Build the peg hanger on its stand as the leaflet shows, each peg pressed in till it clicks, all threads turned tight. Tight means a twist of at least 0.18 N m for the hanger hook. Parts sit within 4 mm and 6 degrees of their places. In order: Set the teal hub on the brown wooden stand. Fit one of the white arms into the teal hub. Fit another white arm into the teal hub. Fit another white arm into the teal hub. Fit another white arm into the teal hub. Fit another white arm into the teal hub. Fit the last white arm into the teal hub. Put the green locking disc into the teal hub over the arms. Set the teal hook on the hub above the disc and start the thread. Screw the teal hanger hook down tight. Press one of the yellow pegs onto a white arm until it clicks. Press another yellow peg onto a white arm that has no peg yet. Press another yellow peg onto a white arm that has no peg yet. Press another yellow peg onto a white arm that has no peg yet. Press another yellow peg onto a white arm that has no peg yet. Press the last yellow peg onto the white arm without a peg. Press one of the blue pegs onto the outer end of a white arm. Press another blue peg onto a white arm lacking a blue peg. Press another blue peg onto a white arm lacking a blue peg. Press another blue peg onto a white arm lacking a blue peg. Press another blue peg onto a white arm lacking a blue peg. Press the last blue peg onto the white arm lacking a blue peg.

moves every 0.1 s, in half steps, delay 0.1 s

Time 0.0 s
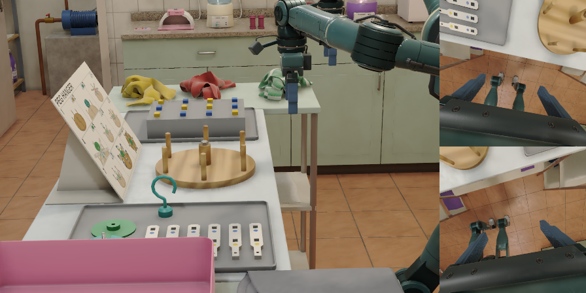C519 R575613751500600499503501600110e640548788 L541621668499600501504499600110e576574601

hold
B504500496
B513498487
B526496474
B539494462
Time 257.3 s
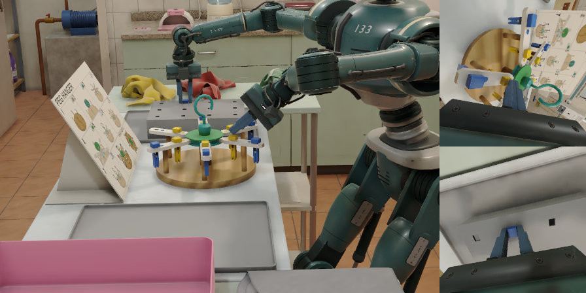C519 R471662833500600500600500498018e544596839 L506648708426564520438423517000e551592625

hold
hold
R500498500
R500486500
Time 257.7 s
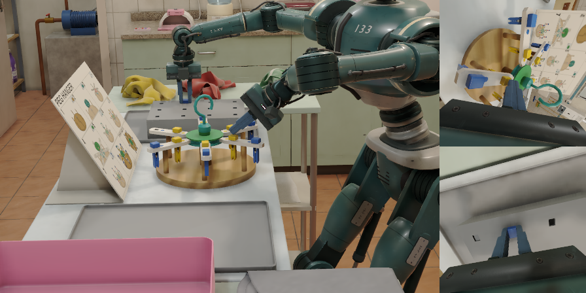C519 R471662833500600500600500498017e544596839 L506648708426564520438423517000e551592625

R500470500
R500444500
R499422498501502502500
R497422490502506499500
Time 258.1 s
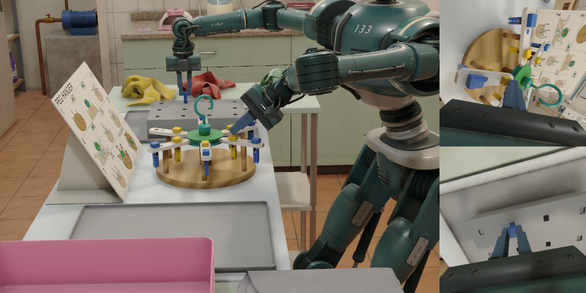C519 R471651833500600500600500498017e545595840 L506648708426564520438423517000e551592625

R497436479502512499500
R492460451500528500500
R489480423501544502500
R485488397501558502500e464492479 Le502500499
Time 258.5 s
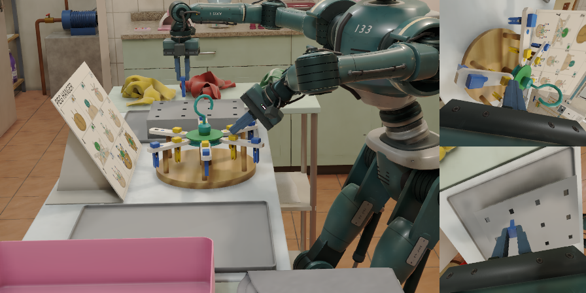C519 R469641823500600501598500478017e542594838 L506648708426564520438423517000e551592625

R482488380498568501500e455490471
R480488374498572501500e447492462
R480490374499574503500e443492455
R480488374499574503500 Le499494503
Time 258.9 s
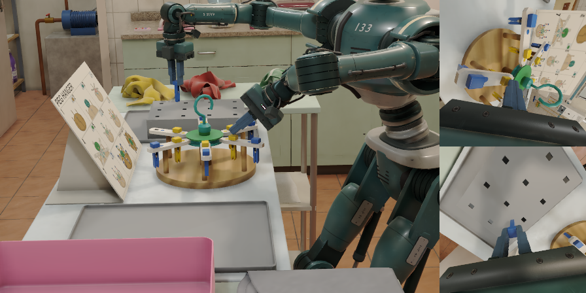C519 R465639796500600500574500433017e531592830 L506648708426564520438424517000e551593625

R482488373499574503500
R481488371498574501500
R479488372498574501500
R480488374499576503500
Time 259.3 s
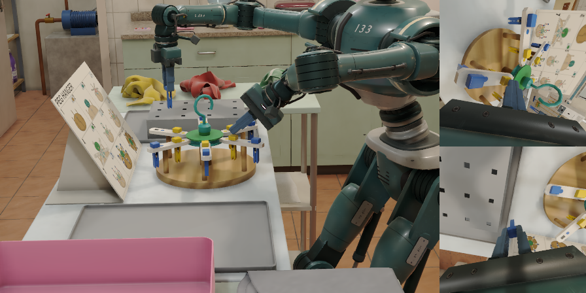C519 R461636769500600500528500404017e518591816 L506648708426564520438423517000e550592625

R483488375501574502500
R482488378499572503500
R482490385499566503500
R485498409499554503500e472490423
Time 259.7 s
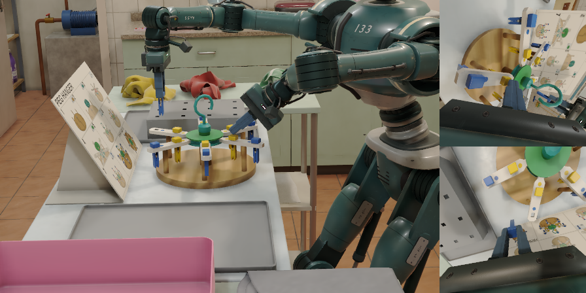C519 R457634743500600500476501403017e507589797 L506648708426564520438424517000e550592625

R489508435498540501500e483494445
R494518464498524501500
R498524485
R500518496
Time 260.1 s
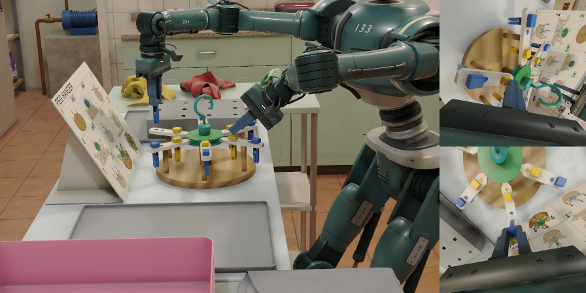C519 R455637733500600500457500410017e505589789 L506648708426564520438423517000e550592625

R500506500500500500500
hold
hold
hold
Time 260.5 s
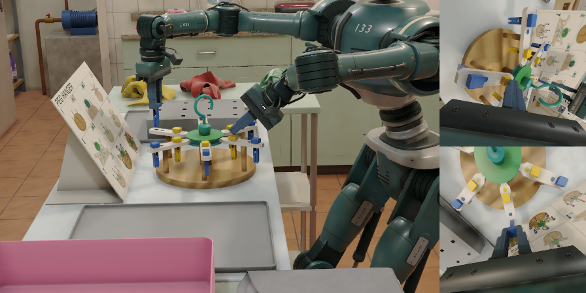C519 R455638733500600500457500410017e505589789 L506648708426564520438423517000e550592625

hold
hold
hold
R499504505497502499500
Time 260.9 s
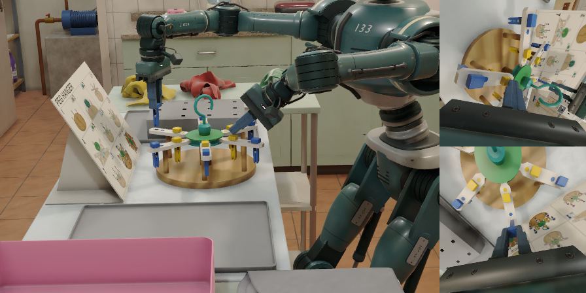C519 R455638733500600500457500410017e505589789 L506648708426564520438423517000e550592625

R498506508495506499500
R497512507
R498516501496502498500
R500516500
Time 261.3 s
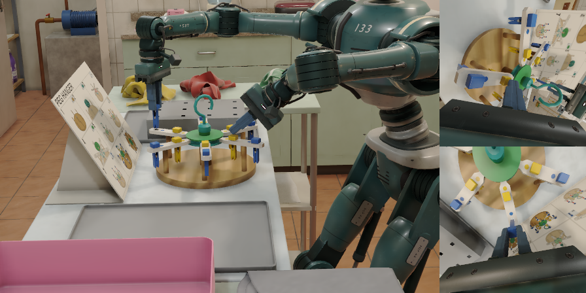C519 R455640734502600497455498411017e505591790 L506648708426564520438423517000e550592625

R500512500
R500508500
R500504500
hold
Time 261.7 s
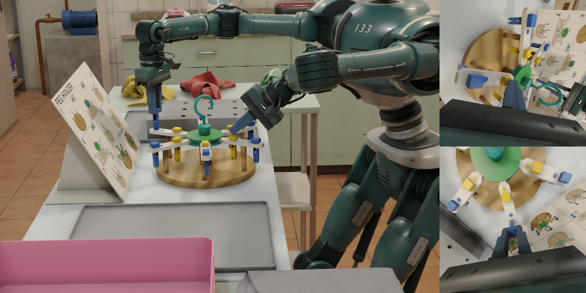C519 R455642734502600497455498411017e505592791 L506648708426564520438423517000e550591625

hold
R500512500 L500506500
R499526498500498500500 L500512500
R498542497
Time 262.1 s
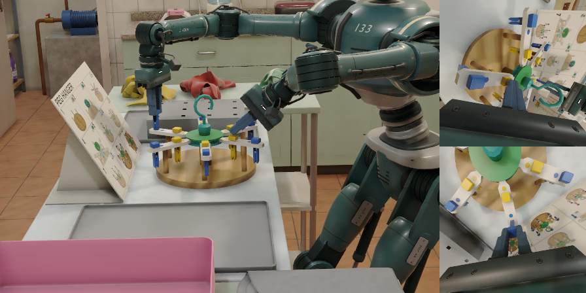C519 R455645734502600497455498411017e505593790 L506649708426564520438423517000e550592625

R498552497500498500500
R498550497 L500506500
R499538498
R499528498
